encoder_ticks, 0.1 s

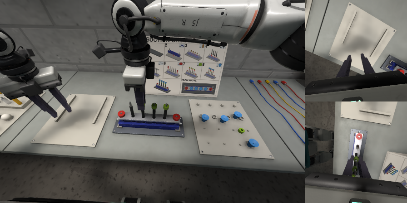R joints 107 2 -92 83 -73 91 -9, 415 60 141, 0 0 -100, 100 -1 0, 20. L joints 102 76 -94 112 96 -97 -109, 396 377 99, 0 0 -100, 57 -82 0, 38. Torso joints 335. Base. Head 3 47. Camera 149 5 445, 68 4 -74, 6 -100 0
3264,2072,999,2993,1217,3078,1947,20,3214,2909,981,3318,3140,948,809,38,335,0,0,2048,2086,2587

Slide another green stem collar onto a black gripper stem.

3262,2073,997,2995,1215,3075,1948,34,3214,2908,981,3317,3140,948,809,38,335,0,0,2048,2086,2587
